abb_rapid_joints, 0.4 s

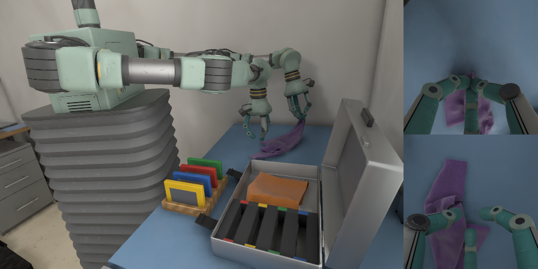R joints 80 -15 -94 52 -128 100 110, 519 148 863, 0 0 -100, -28 96 0, 28, tips 0 -22 146, 19 11 146, -19 11 146. L joints 78 26 -73 42 -124 90 -45, 701 265 894, 19 -20 -96, 83 -49 27, 0, tips 0 7 146, 9 -4 147, -6 -2 147. Torso joints 376. Base. Camera 441 -696 1204, -16 92 -35, 99 13 -11
T_ROB_R: MoveAbsJ [80.2,-14.5,-93.8,52.2,-127.9,99.8,110.5], vmax, fine, tool0;
T_ROB_R: g_MoveTo 28.1;
T_ROB_R: Set_thumb [0.0,-21.8,146.3];
T_ROB_R: Set_index [19.2,10.9,146.5];
T_ROB_R: Set_middle [-19.4,11.1,146.1];
T_ROB_L: MoveAbsJ [77.5,26.1,-72.5,42.0,-124.3,90.2,-44.5], vmax, fine, tool0;
T_ROB_L: g_MoveTo 0.2;
T_ROB_L: Set_thumb [0.0,7.4,145.8];
T_ROB_L: Set_index [9.4,-4.2,146.6];
T_ROB_L: Set_middle [-6.4,-1.8,146.9];
Set_torso [375.9];
Set_base [0.0,0.0,0.0];

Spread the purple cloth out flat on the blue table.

T_ROB_R: MoveAbsJ [80.2,-14.4,-93.8,52.5,-127.9,99.8,110.6], vmax, fine, tool0;
T_ROB_R: g_MoveTo 28.2;
T_ROB_R: Set_thumb [0.0,-21.7,146.4];
T_ROB_R: Set_index [19.5,10.9,146.7];
T_ROB_R: Set_middle [-20.0,11.2,146.2];
T_ROB_L: MoveAbsJ [76.8,26.5,-73.0,48.6,-125.7,90.2,-38.2], vmax, fine, tool0;
T_ROB_L: g_MoveTo 0.0;
T_ROB_L: Set_thumb [0.0,-2.3,140.3];
T_ROB_L: Set_index [-4.7,2.4,138.4];
T_ROB_L: Set_middle [9.1,5.2,137.1];
Set_base [6.9,23.1,0.0];
